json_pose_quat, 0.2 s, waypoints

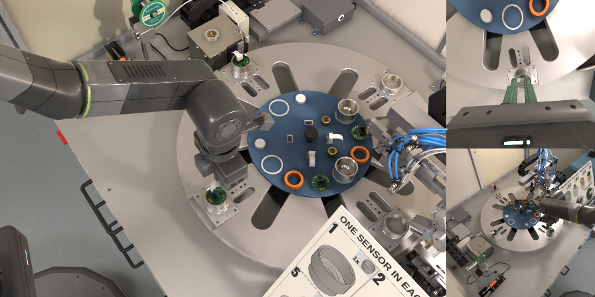R 601 11 83, 0 0 -100, 18 -98 0, 13. Base. Camera 479 -371 877, 16 48 -86, 93 -36 -3
{"arm": {"position": [0.601, 0.011, 0.083], "rotation": [0.000, -0.996, -0.091, -0.002], "gripper": 0.013}, "base": [0.000, 0.000, 0.000]}

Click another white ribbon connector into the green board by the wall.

{"arm": {"position": [0.580, 0.003, 0.073], "rotation": [0.000, -0.993, -0.122, -0.002], "gripper": 0.000}}
